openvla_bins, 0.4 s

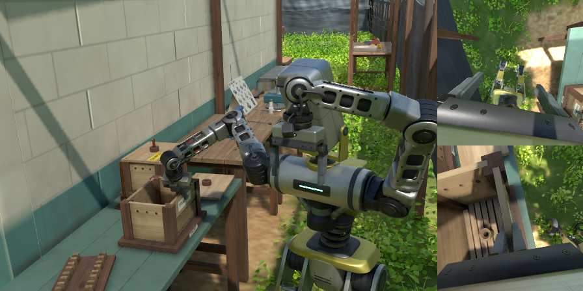R -145 207 1816, 18 72 67, 95 5 -31, 12. L 188 70 1058, 4 95 30, -79 -15 59, 110. Base. Camera 906, -5 -95 -30

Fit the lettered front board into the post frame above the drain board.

128 130 129 128 128 128 0 128 128 128 128 128 128 255 128 128 128
